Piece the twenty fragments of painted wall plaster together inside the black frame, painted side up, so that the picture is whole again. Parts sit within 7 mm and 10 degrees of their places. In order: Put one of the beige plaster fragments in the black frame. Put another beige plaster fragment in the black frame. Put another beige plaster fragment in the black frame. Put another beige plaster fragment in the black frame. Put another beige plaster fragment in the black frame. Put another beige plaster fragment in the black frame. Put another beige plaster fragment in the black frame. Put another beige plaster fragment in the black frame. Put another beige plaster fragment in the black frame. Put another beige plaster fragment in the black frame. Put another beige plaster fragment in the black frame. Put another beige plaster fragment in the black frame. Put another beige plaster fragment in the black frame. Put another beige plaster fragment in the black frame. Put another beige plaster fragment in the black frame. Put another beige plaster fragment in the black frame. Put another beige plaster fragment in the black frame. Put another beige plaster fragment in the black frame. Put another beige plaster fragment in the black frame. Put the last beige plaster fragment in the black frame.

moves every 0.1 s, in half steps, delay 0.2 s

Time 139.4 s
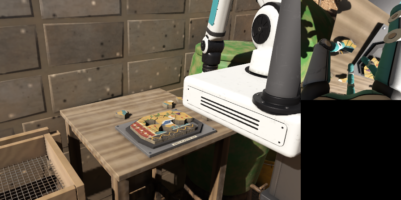C522 R556608504500600500401500489063t500460647i613463629m523532647r477532647l391465633e563451467

R500498500
hold
hold
R503498499500498500500
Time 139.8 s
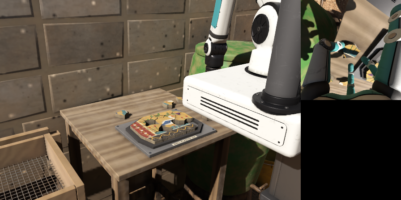C522 R557609504500600500401500488063t500460647i613463629m523532647r477532647l391465633e563451468

R503508499
R501526498
R500534500
R501526498
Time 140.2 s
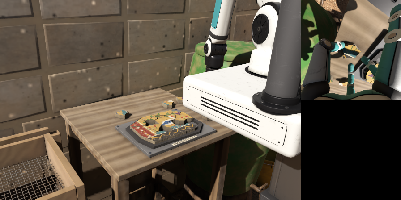C522 R557612504500600500401500487063t500460647i613463629m523532647r477532647l391465633e563453470

R501514498
hold
R503500499
hold
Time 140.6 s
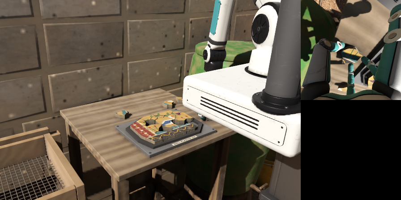C522 R557616504500600500401500487063t500460647i613463629m523532647r477532647l391465633e562456473

hold
R501498498t500505500m497496500r502497500
Rt500509500m495493500r504494500
Rt500511500m494491500r506492500
Rt500511500m493490500r507491500
Rt500501499m499499499
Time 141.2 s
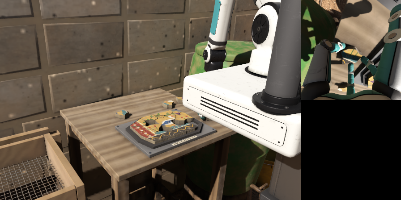C522 R557616504500600500401500487053t500467647i613463629m520528647r479528647l391465633e562456473

Rt500505497i498501502m497496497r502497498l497499497
Ri496501504l499499499
Ri495502504m498497498r500499498l501500500
R501486498i494502505l501500501
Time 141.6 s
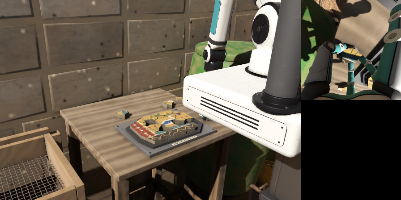C522 R557616504500600500401500487048t500468647i612463630m519526647r482525648l391465633e562456473

R501460498i494502505m499496499r501497499
R499446496500510500500
R495452490500530500500i496501503
R488468486500554500500
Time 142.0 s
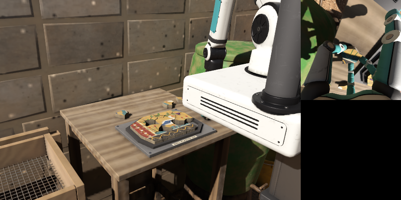C522 R557611504500600500401500488049t500468647i605466635m519527647r481526647l393465635e563451468

R483484480500574500500l501500500
R480496477500586500500
R480498477499590502500
R481498475499590502500l504502503
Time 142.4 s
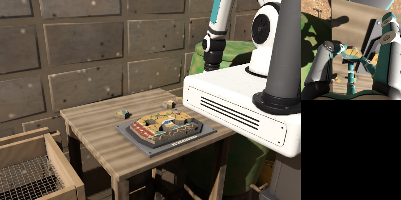C522 R554605501501600500405501532049t500468647i602466638m519527647r481526647l394465635e561448464

R480498477500590500500
R480500477500590500500
R480500477500590500500
R481498475500590500500
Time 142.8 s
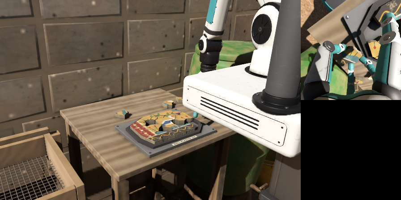C522 R549605496500600500446500584049t500468647i602466638m519527647r481526647l397467637e558447462

R481498475500590500500
R483498475499590502500
R482498477501590503500
R480498477502590501500
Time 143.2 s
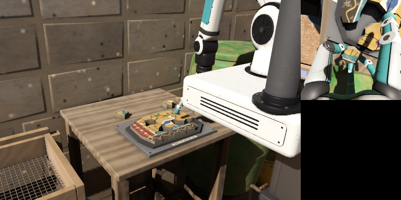C522 R545605491501600500511500599049t500468647i602466638m519527647r481526647l398467638e555446460

R481498475500590500500
R481498475499590502500
R480498477499590502500m500495499r500496499
R483500480500582500500
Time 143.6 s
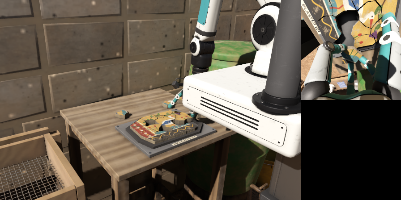C522 R540605486500600500571500570049t500468647i602466638m519527647r481526647l398467638e552445457

R489504484500566500500
R494504487500542500500
R498502493500518500500
Rm497496499
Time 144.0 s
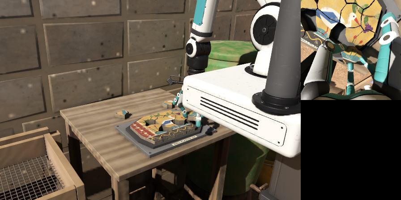C522 R536606482500600500597500523049t500468647i602466638m520526647r480526647l398467638e549446456

R503498499499500502500
hold
R502498501500500500500
Rr502498498
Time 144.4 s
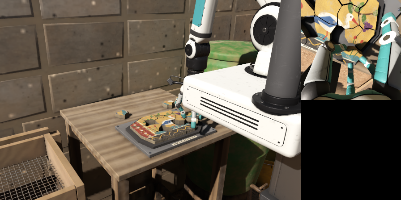C522 R536606482500600500598500519049t500468647i602466638m519526647r480525647l398467638e549446457

hold
hold
R501502498500506500500
R501508496500510500500
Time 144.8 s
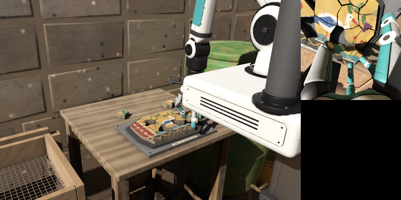C522 R536606482500600500598500519049t500468647i602466638m519526647r480526646l398467638e549446457

R501512498500508500500
R501514498
R503520499
R503522499
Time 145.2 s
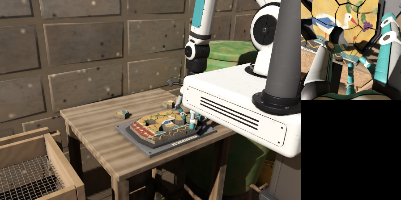C522 R536609482500600500599500513049t500468647i602466638m519526647r480526646l398467638e548448459

R503514499
Rm497496498r502498500
hold
hold
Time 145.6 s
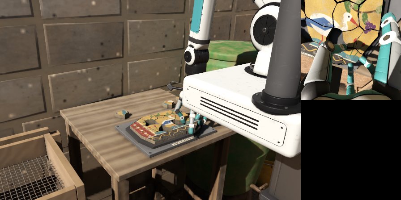C522 R536613482500600500599500513049t500468647i602466638m520526647r480526646l398467638e546450462

R502500501t500503499m499498499r501499499
Rt500501500m500500501r500500499
Rt500499500
Rt500499500m501501500r499501500
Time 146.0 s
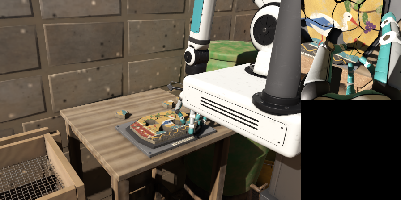C522 R536613482500600500599500513049t500468647i602466638m520527647r480526646l398467638e546451462

R503498499t500499500
R503494499t500499499m502502499r499502500
R503480499t500497500m502503500r498502500
R499470504500502500500r499501500
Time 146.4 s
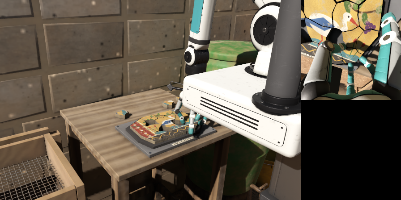C522 R536612482500600500599500514052t500466647i602466638m520527647r480527646l398467638e546450461

R491468527500514500500t500498500i504499497m501502500l496499497
R480474555500526500500i507498495m500500499l493497494
R468486586500542500500i508498493l492497493
R459496606500554500500i506498495r500501501l493497494
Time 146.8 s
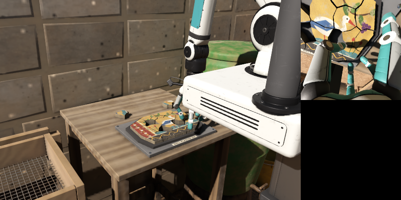C522 R534607486500600500600500506057t500464647i604466637m522530647r479528646l397467637e548447458

R454500615500558500500i504499496
R454498615502556501500l497499498
R456498616502556501500
R458500610502556501500i501500499
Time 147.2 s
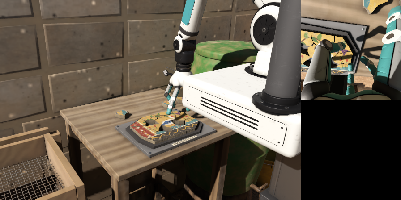C522 R525606509500600499595499468057t500464647i611464630m521529646r478529647l388464630e546455466

R464512591502546501500
R473522569502534501500
R488516538502520501500
hold
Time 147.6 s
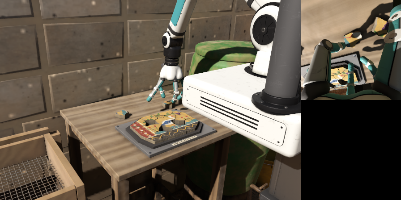C522 R516608531501600500576499435057t500463647i612464629m522529646r478529647l387463629e542466475

hold
hold
R501516498499498502500t500501499m499499500r501499499
R500534500
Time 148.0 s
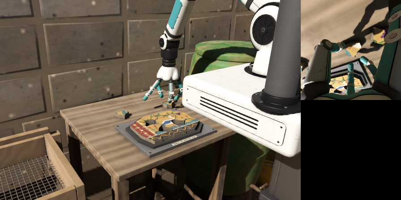C522 R516609534500600500572500431057t500463647i612464629m522529646r478529647l387463629e542467476

R501534498t500501500r501499500
R503520499
R503508499
hold
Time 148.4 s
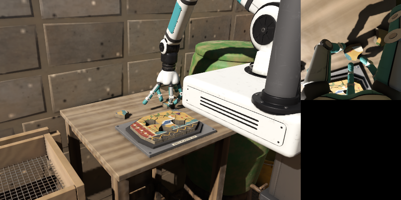C522 R515615534500600499573500431055t500465646i612464629m521528646r479528646l387463629e541471479

hold
Rt500502500m499499500r501498500
Rt500506500m497496500r503495500
R501496498t500509500m495494500r505493500
Rt500510500m494492500r507491500
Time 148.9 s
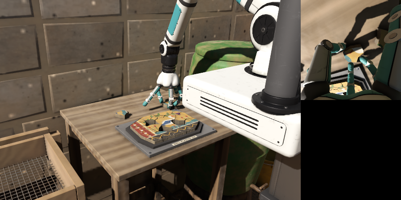C522 R515616534500600500573500431053t500466647i612464629m520528646r480527647l387463629e541471479

Rt500511500m493491500r507491500
Rt500502499m500499499r501499499
Rt500504497i498500502m499498498r502498497l502501502
Ri497501503l503501503
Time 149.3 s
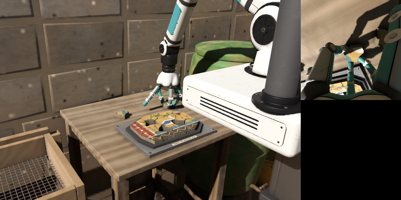C522 R515616534500600500573500431039t500473649i612464629m517523648r484522649l387463629e541471479

R502494501i496501504r502497498l504501504
R502472501i494502505l504501503
R504452495500496500500i494502505l503501503
R506448475500480500500
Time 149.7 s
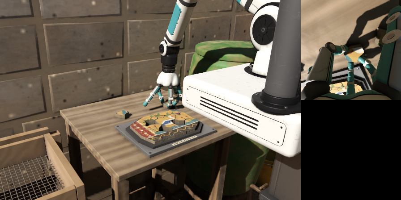C522 R515615534500600500573500431040t500473647i609464632m517523647r484523647l391464632e542470478

R510458451500460500500i496501503l504501503
R514476425500440500500i497501502l502501502
R517492404500424500500
R519498397500416500500
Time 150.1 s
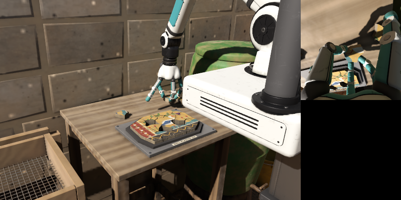C522 R517605527500600500585500448040t500473647i604466637m517523647r484523647l394466636e543460470

R518498399500416500500t500503499m498498499l499500499
R518500399500416500500
R518500399498416499500
R519498397498416499500
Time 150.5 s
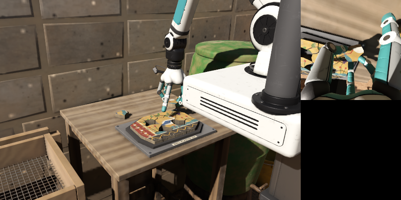C522 R520605505500600501600500508040t500473647i602467638m517524647r484523647l395466636e543452462

R520498401500420500500
R517502417500432500500
R514506439498450499500
R508504469498472499500
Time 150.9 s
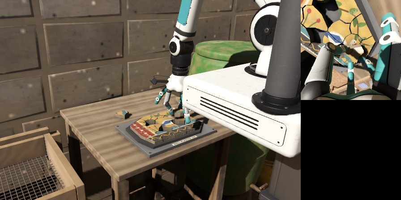C522 R523605483500600501577500564040t500473647i602467638m517524647r484522647l397467637e543447454

R503500490
hold
hold
R504504499500504500500
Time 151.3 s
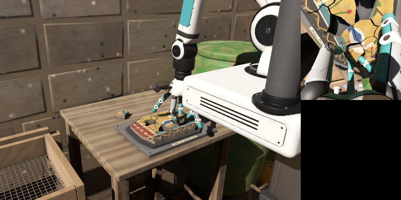C522 R524606477500600500564500576040t500473647i602467638m517524647r484522647l397467637e542446453

R505508497
R503510499
R503510499500502500500
R503508499
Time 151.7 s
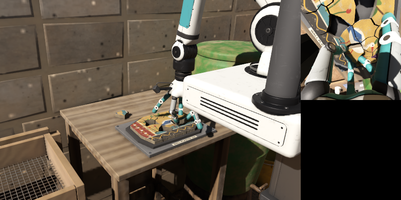C522 R524608477500600500566500575040t500473647i602467638m517524647r484522647l397467637e541448454

R503504499
hold
hold
hold
